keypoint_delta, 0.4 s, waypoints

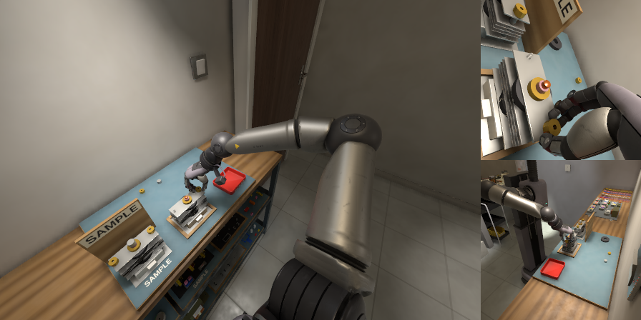R -142 463 369, 1 100 0, -100 1 4, 17, tips 13 25 104, 20 55 105, 5 54 106, -9 34 55. Base. Camera 583, 0 67 74, 100 0 0

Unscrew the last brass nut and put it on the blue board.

R501501502479499510518499487t501507498i499495499m500496498r500500498 B500500500
